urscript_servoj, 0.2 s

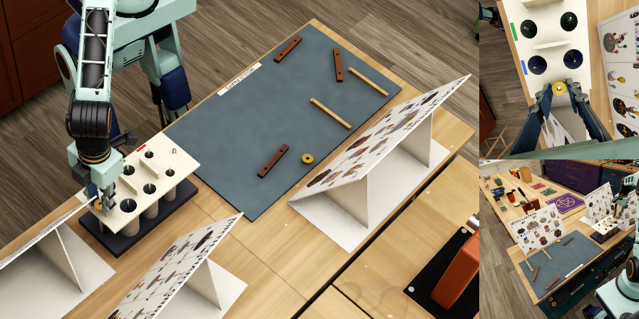R joints 41 45 3 69 -2 66 -143, 501 -389 142, 0 0 -100, 97 25 0, 30. Torso joints 406. Base. Camera 1296 -801 1539, -41 42 -81, 62 78 9
servoj([0.7165, 0.7789, 0.0439, 1.2114, -0.0310, 1.1524, -2.4927])
rq_move(199)
set_torso([0.406])
set_base([0.000, 0.000, 0.0000])

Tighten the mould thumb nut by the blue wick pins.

servoj([0.7167, 0.7786, 0.0443, 1.2116, -0.0308, 1.1524, -2.4937])
rq_move(189)
